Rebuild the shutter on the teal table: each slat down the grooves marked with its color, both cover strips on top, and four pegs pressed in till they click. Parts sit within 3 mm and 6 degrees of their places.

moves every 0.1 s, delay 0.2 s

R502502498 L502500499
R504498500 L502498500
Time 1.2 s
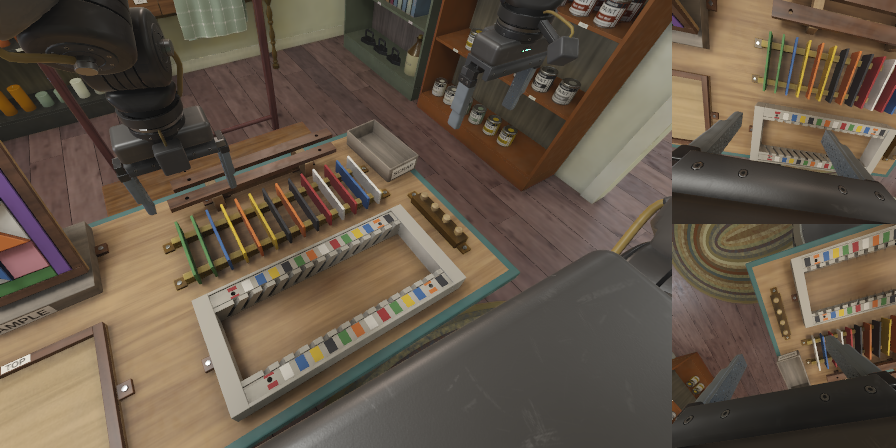C553 R564582370500600499411499454110e614498326 L449597336500600500589500545110e436494281

R504494500e478482506 L502494500e484496498
R503488501e478476507 L502488500e484489499
R503481501e478469507 L503481500e484482499
R504476500e477465506 L503476499e484479498
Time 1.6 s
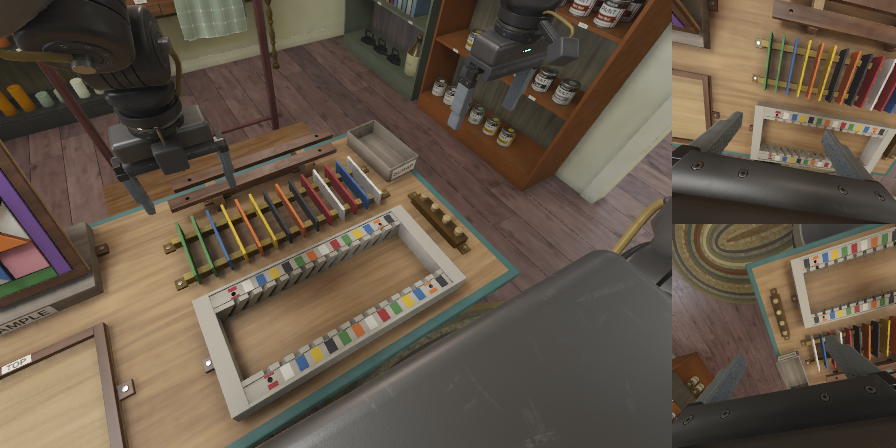C553 R564582369500600499411500454110e614499326 L449596336500600500589500545110e436494280

R504471500e476461504 L503471499e484476496
R504473500e476462505 L502473500e483477497
R504474500e476462506 L502474500e483477498
R504477500e476464507 L502477500e482479499
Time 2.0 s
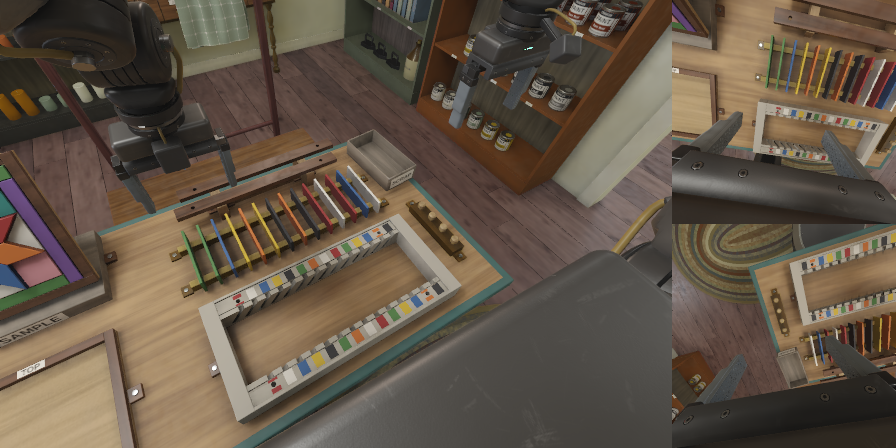C553 R565581369500600499411500454110e615499325 L449595336500600500589500545110e437494280

R504476501e475463507 L503477501e482479498
R504478501e475464508 L503479501e482480499
R504476501e475463507 L502477500e482479498
R504478500e475464508 L502478499e481480498
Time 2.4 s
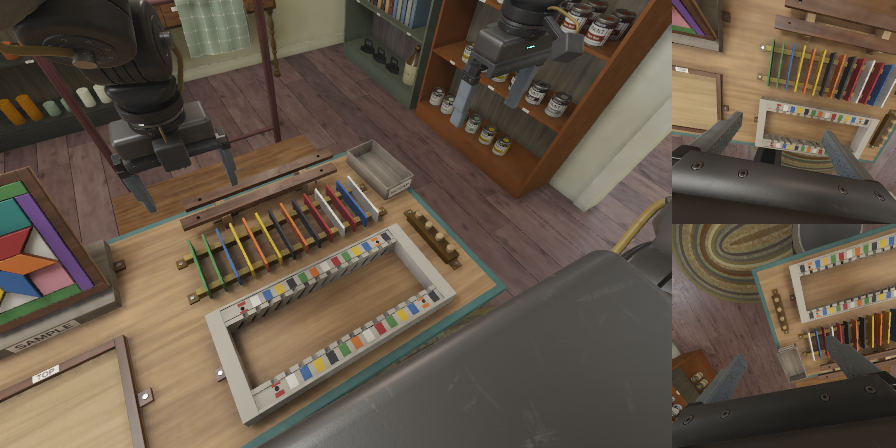C553 R565581369500600499411500454110e616499325 L450595336500600500589500545110e438494280

R504478500e474464508 L502478500e481480498
R504478500e474464508 L502477500e481480498
R505478501e474464508 L502477500e481480498
R505478501e474464508 L503478500e480480498
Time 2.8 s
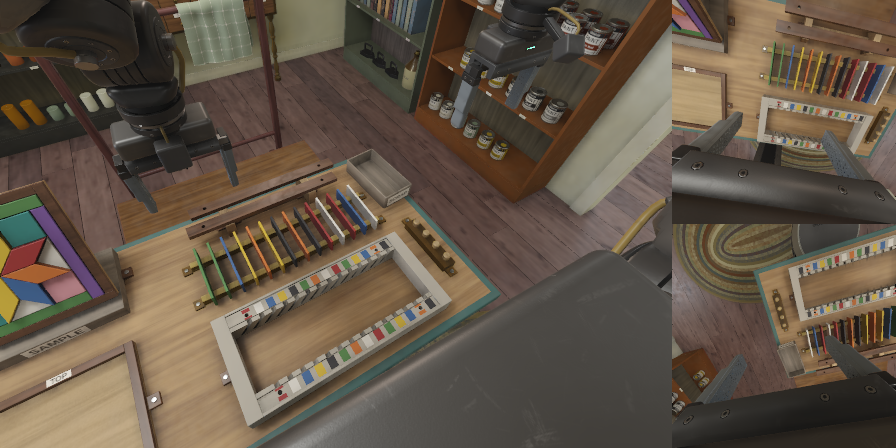C553 R565581369500600499411500454110e616499325 L450595336500600500589500545110e438494280

R504477501e473464508 L503478500e480480499
R504477501e473463508 L502478500e480480499
R504480501e473464509 L502480500e480481499
R504485501e473468511 L502486500e480485501
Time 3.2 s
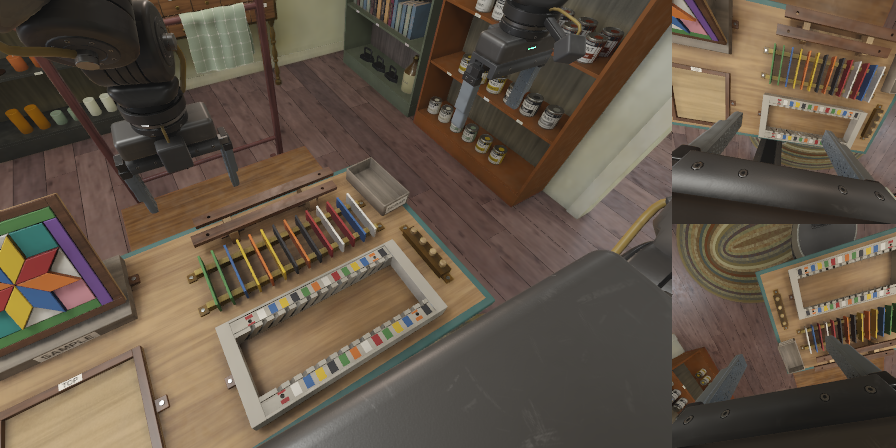C553 R566581369500600499411500454110e617499325 L451595336500600500589500545110e439493280

R504492501e473476510 L502493501e480492501
L502498501e479499499
hold
hold
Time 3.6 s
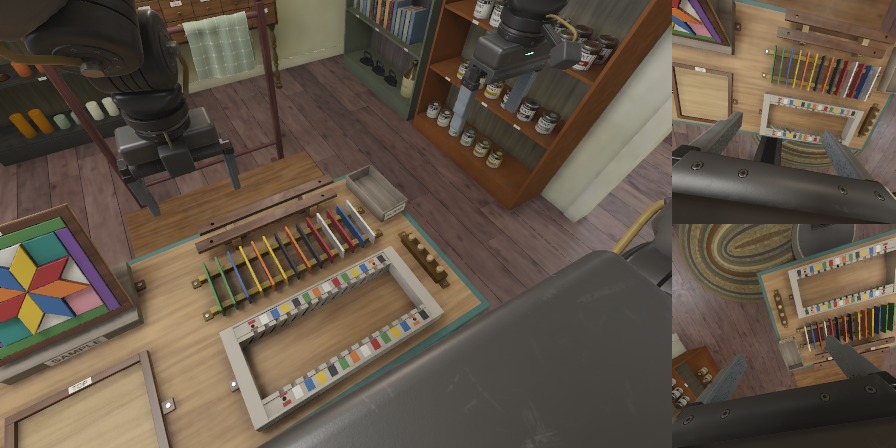C553 R566583369500600499411500454110e617499326 L451597336500600500589500545110e439493281

R504498500
hold
B500500502
B501500511
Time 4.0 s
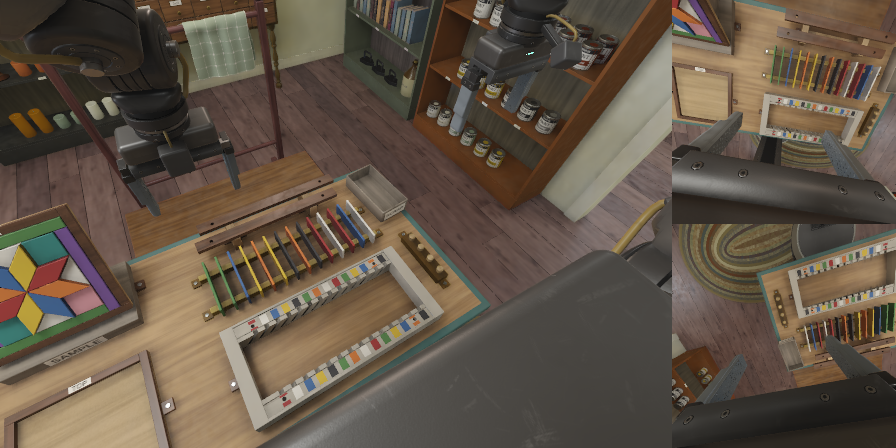C553 R566583369500600499411500454110e617499325 L451597336500600500589500545110e439493280

B502500525
R502499502500500500500 B503500542
L497501500 B504500555
R495499501 B505500564
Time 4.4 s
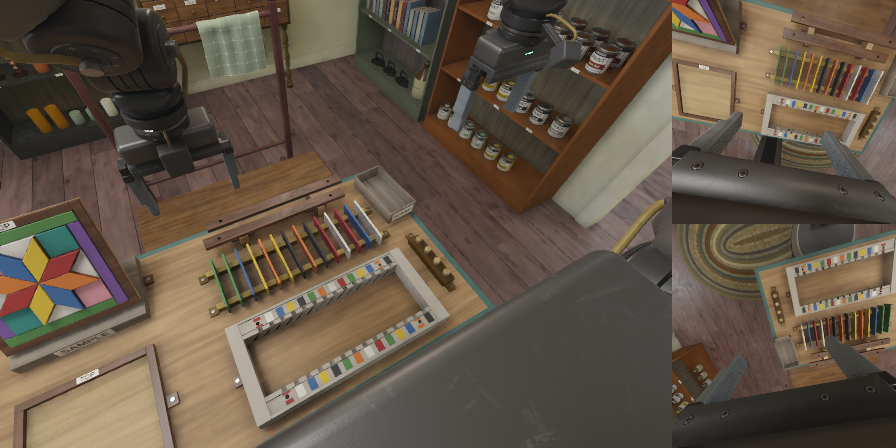C553 R565583369499600499411499454110e616499324 L450596336500600500589500545110e437493282

B506500569
B506500572
L487504501 B505500569
B505500563
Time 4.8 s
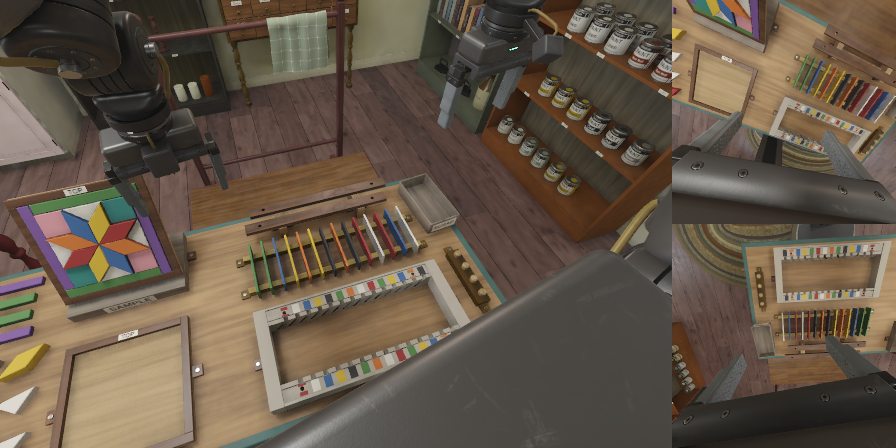C552 R557583371499600499411499454110e603497326 L442596337499600500589501545110e425495284

L498501498 B505500553
B504500539
R514501497 B502500524
R521502497 L520496498
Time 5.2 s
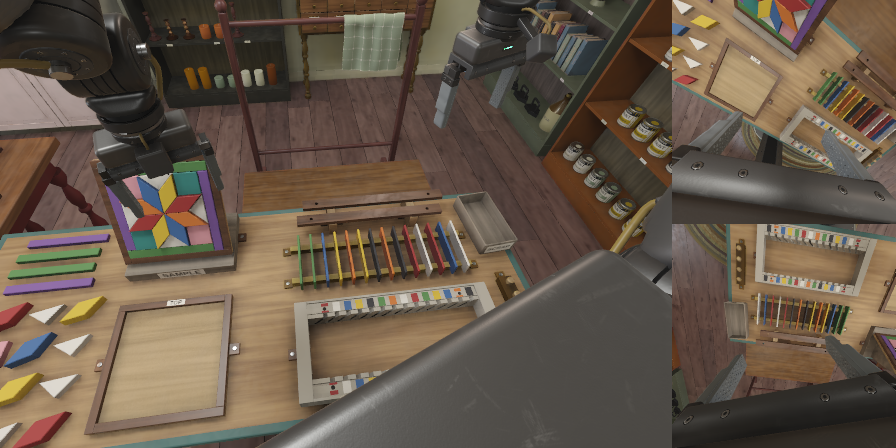C553 R559582370501600499411501454110e609496326 L444598337501600500589499546110e431494281

R527503498
R528503499
hold
hold
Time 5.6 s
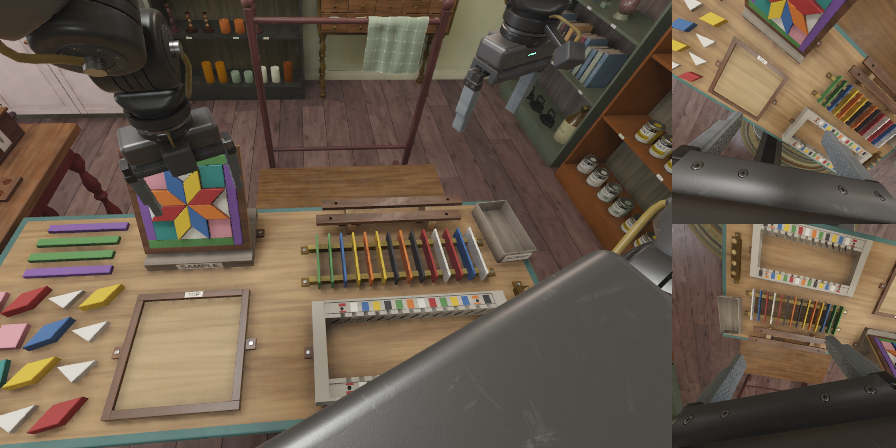C553 R568582369500600499411500454110e621499325 L453597336501600500589499545110e442493280

hold
hold
hold
hold
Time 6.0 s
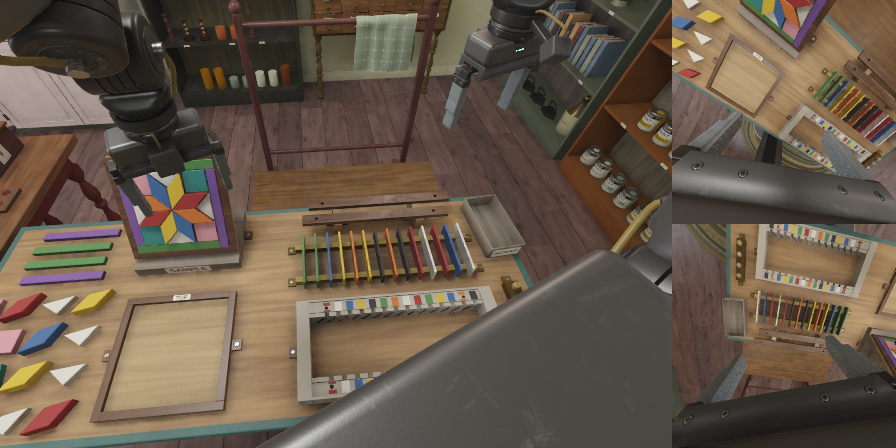C553 R559583370498600499411498454110e600498328 L443596337498600500589501545110e423494282

hold
hold
R511502498 L511498498
R521504500
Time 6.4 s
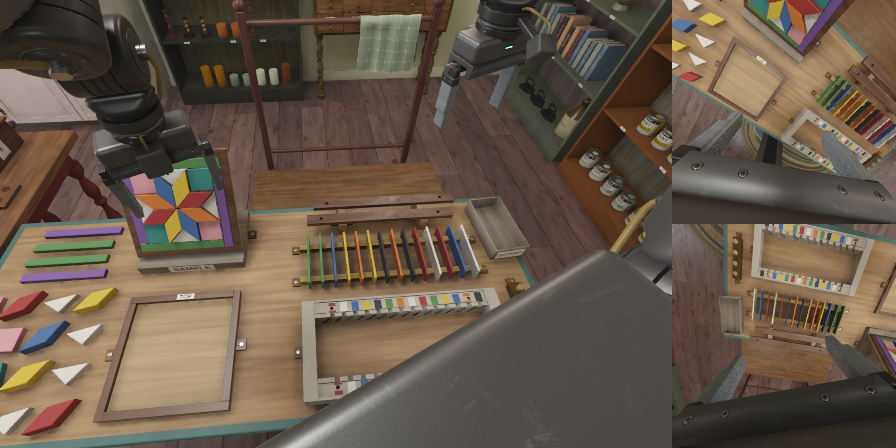C553 R559582370501600499411501454110e606496328 L443598337501600500589499546110e429495281

R530505501
R537504502501499503500
R535502502502498503500e484487501
R529500503502497502500e486486499
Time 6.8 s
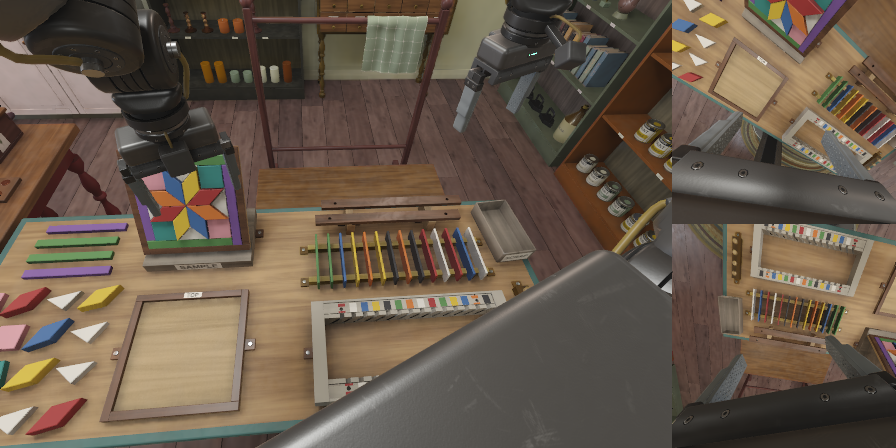C553 R569583369500600499411500454110e621499324 L452597336501600500589499545110e442493280

R525500504502497501500e489487498
R523503505502496501500e498493495
R522507503502494502500e509500491
R523512501502492503500e521508486
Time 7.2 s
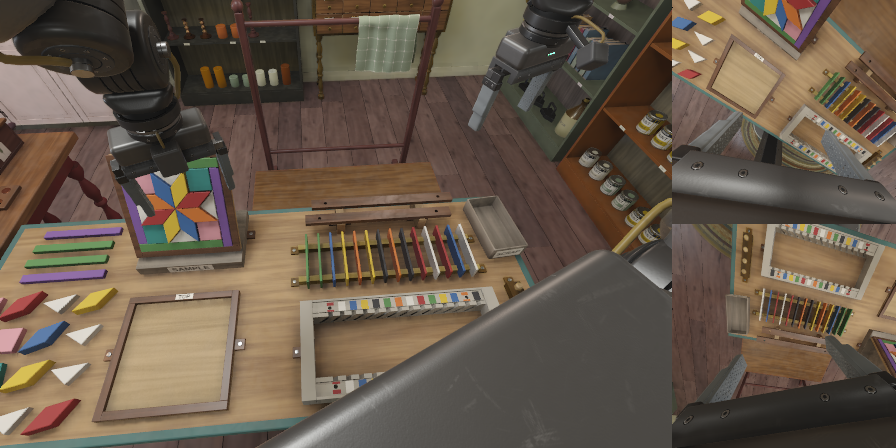C553 R572584371495600501414497450110e612500323 L445596337499600500589501545110e428494282

R527517497501491504500e528515482
R534524493501490505500e532522481
R540531490501488507500e533527480
R541538488502486508500
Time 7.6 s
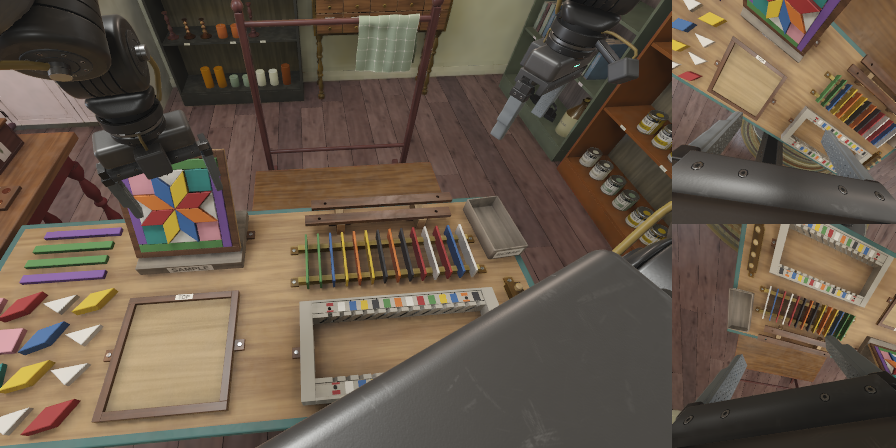C553 R583589371491600502420494441110e622504318 L441597337501600500589499546110e426495281

R539546486502484509500
R534551485502482509500e519534493
R527555485502480508500e514538500
R518557484503478507500e510542505
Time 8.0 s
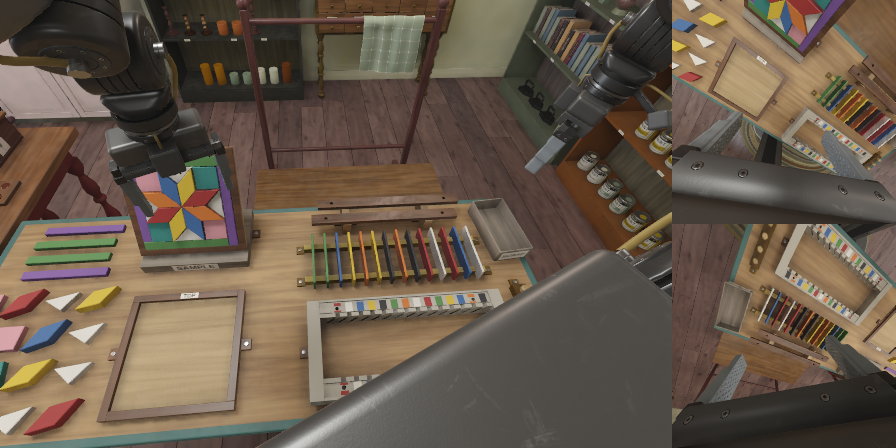C553 R601603366480598502434488426110e644518309 L448597336501600500589499546110e437494280

R506559485504476507500e507548509
R493561485504473506500e502553515
R478560489504470506500e498559522
R467557491505468505500e492558526
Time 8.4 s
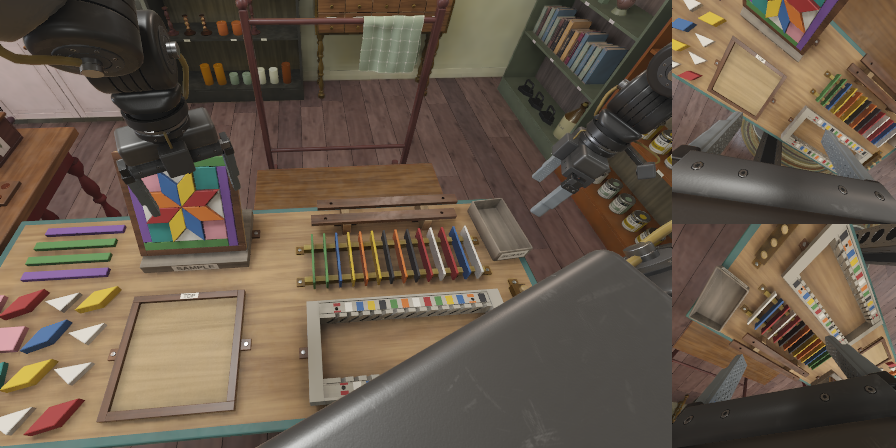C553 R605625362470595499461487409110e649533306 L450597336500600500589500545110e438493281

R458552494506466504500e486555527
R454545496507465502500e482547529
R450538498509463501500e478536530
R451532501510462500500e475525530
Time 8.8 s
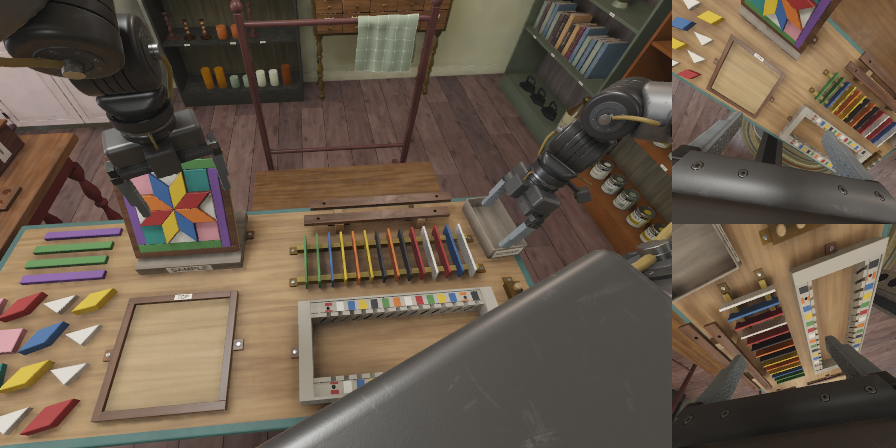C553 R585647359465593492505493400110e636553315 L442596337499600500589501545110e424494281

R458529501510462499500e473517531
R467524503510463499500e472510530
R476520507510463498500e471505529
R485517510510464498500e470500529
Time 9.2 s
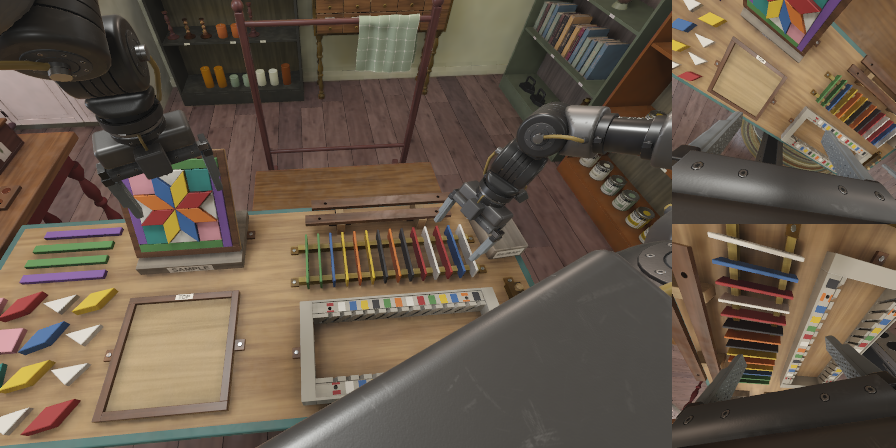C553 R570659359471595487554505416110e631566327 L441597337501600500589499546110e426495281

R491513513510466497500e469495529
R496508514510468496500e468492528
R499505515509470495500e465491528
R502503515508473495500e465489527
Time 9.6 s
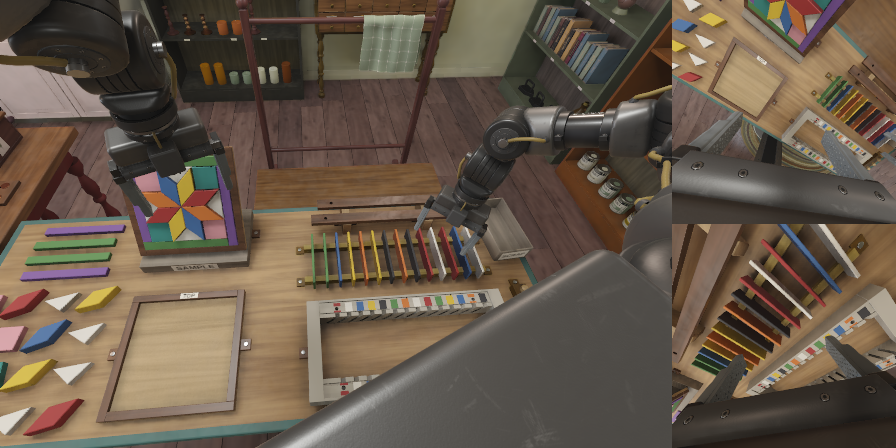C553 R568664363482598488587510452110e629566336 L448597336501600500589499546110e437494280

R503501516508476495500e461487529
R503499516507479495500e462486527
R501498516506483495500e464487524
R500498514504486495500e464489523
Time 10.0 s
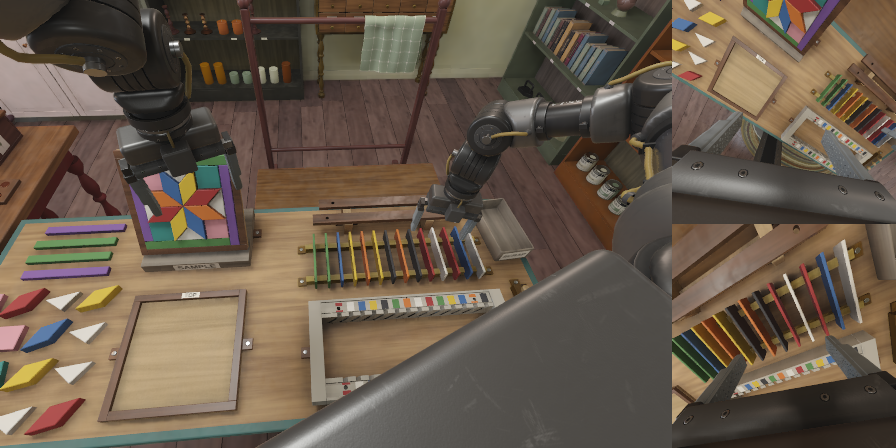C553 R569664369493600494599506487110e623563342 L452597336500600500589500545110e441493280

R499497511503489496500e469490519
R498498507502493497500e473492516
R498500503e476494514
hold
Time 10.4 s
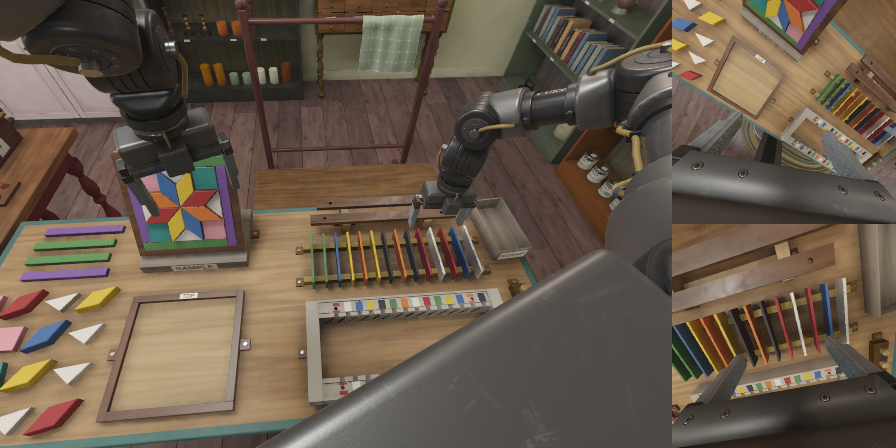C553 R567662374499600499600501506110e615559346 L450596336500600500589500545110e438493280

R500502500500500500500
hold
R501502500
hold
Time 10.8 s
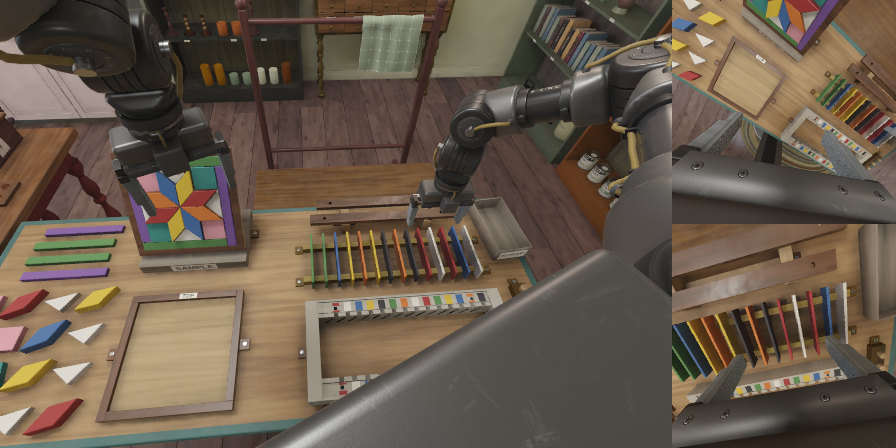C553 R566662375500600500600500507110e613558348 L449597336500600500589500545110e436493280

hold
R503502500
R505503500
hold
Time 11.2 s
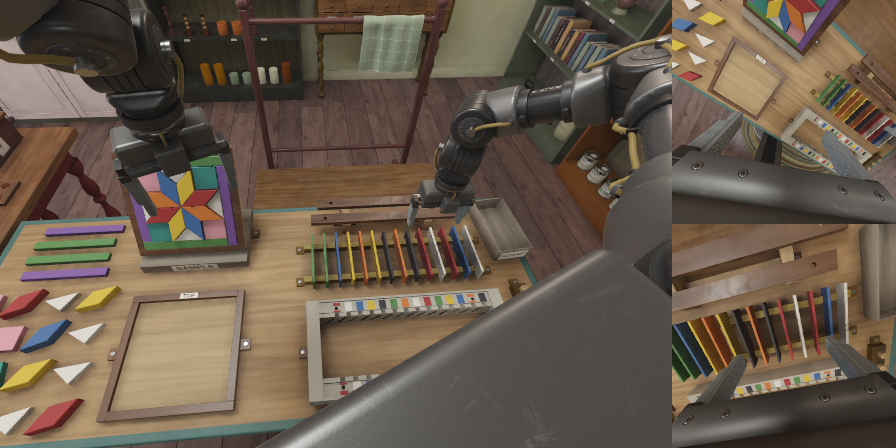C553 R566662375501600500600499507110e614558347 L449597336500600500589500545110e438493280

R504503500
hold
hold
R503515500500500501460
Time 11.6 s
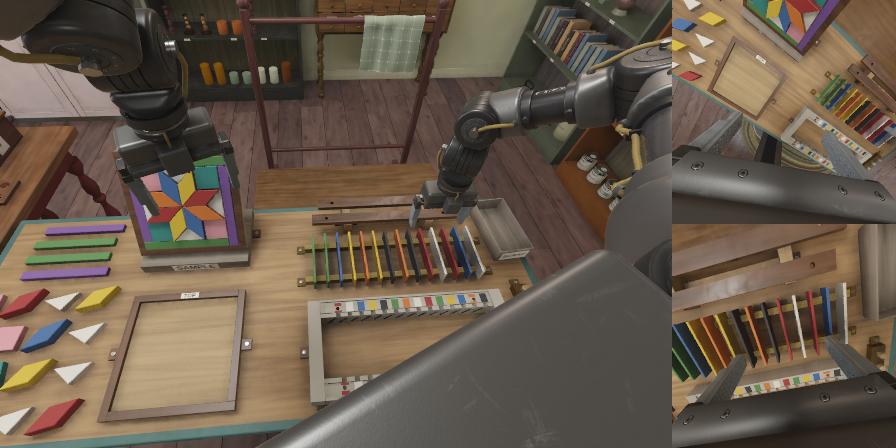C553 R568662375501600500600499507110e617558347 L451597336500600500589500545110e440493280

R502528500500499501460
R502541500500499501460
R501546501500500501460
R501546500500500501460
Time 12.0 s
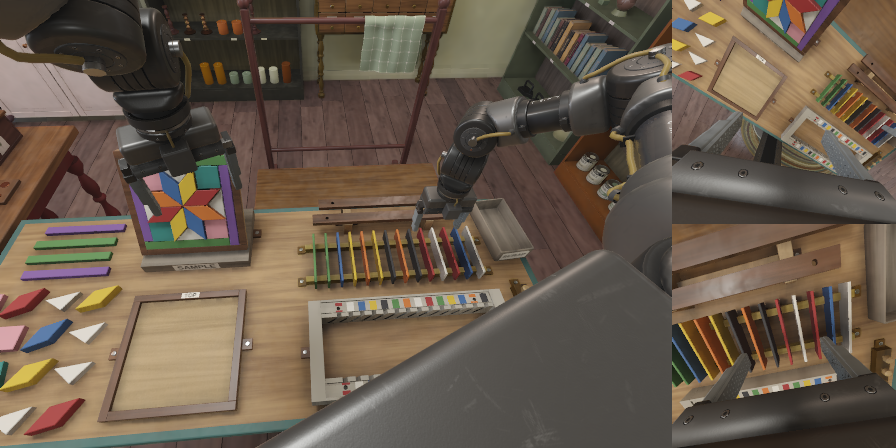C553 R569668375500600500600500508090e617560347 L452596336500600500589500545110e441493280

R501539500500500500460
R500527500500500500468
R500515500
hold
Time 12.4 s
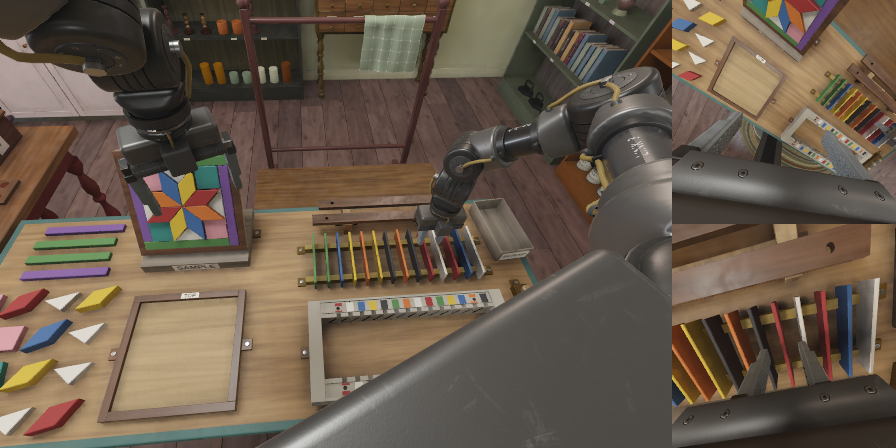C553 R569684374500600500600500508033e611570348 L452596336500600500589500545110e441493280

hold
hold
R502509495
R502516490
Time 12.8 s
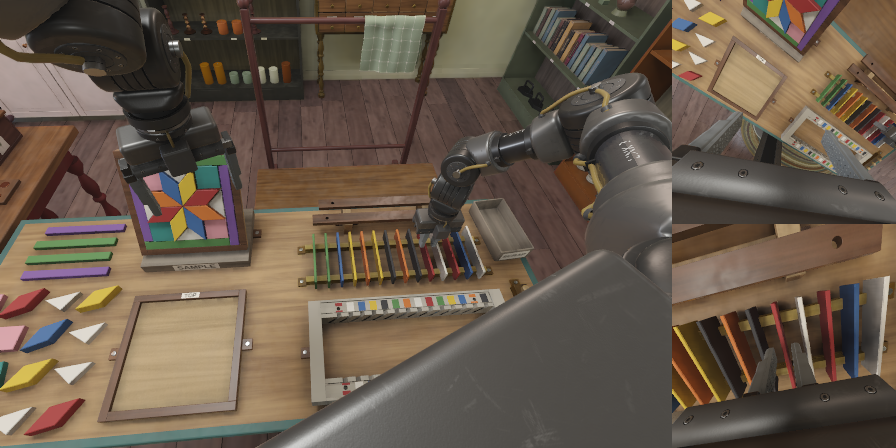C553 R569686375500600500600500508022e610572349 L452596336500600500589500545110e441493280

R501520490
R500519495
R500513498
R501507499
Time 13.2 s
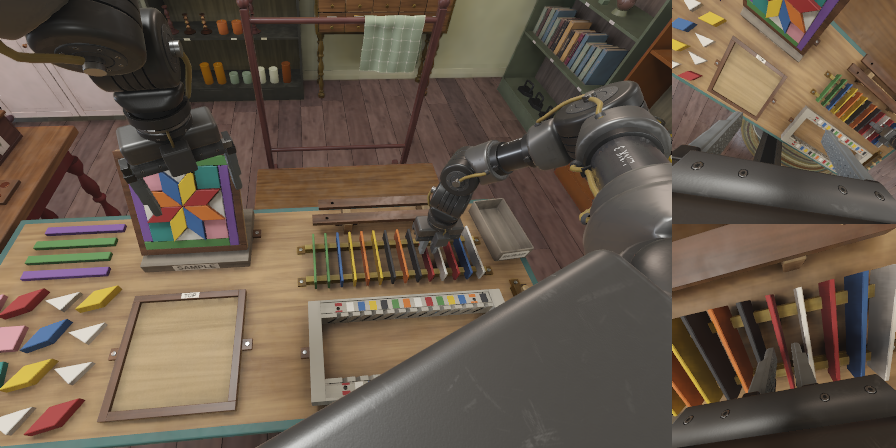C553 R570691372500600500600500508022e609575348 L452596336500600500589500545110e441493280

hold
R501502500500500501478
hold
hold
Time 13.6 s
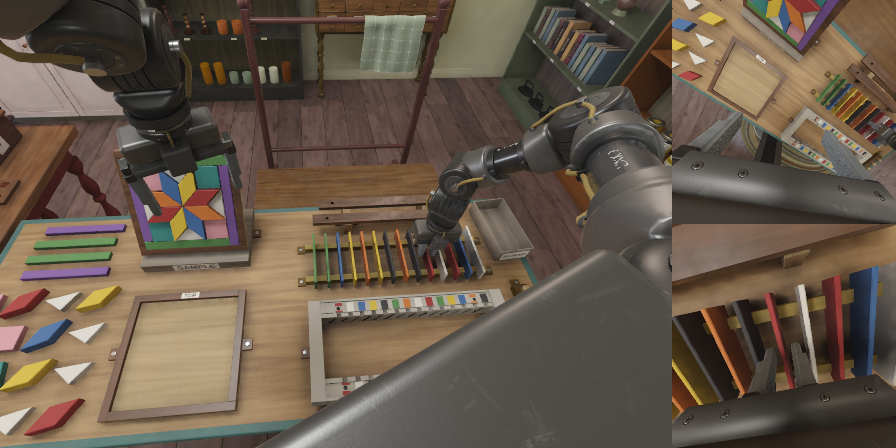C553 R570693371500600500600500508022e608577348 L452596336500600500589500545110e441493280

hold
hold
hold
R501500500e479494511
R501487500
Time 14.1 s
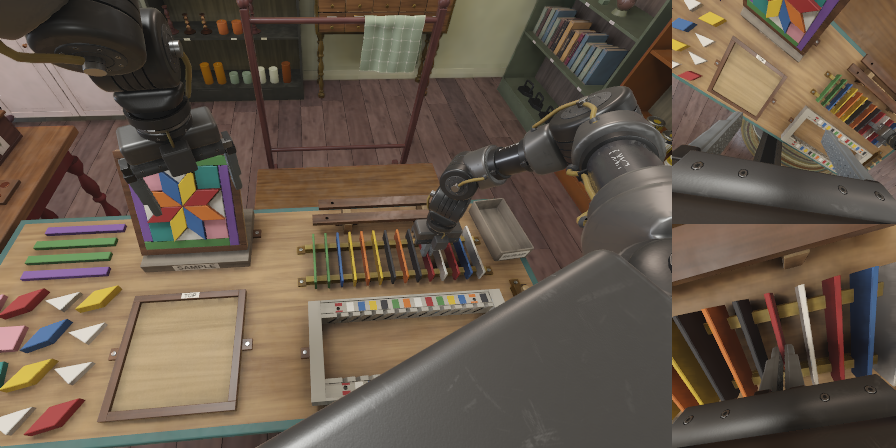C553 R569693371499600500600501508005e608577348 L452596336500600500589500545110e441493280

R499473498
R492466489499500503500
R483469478499500506500
R473482467500500509500
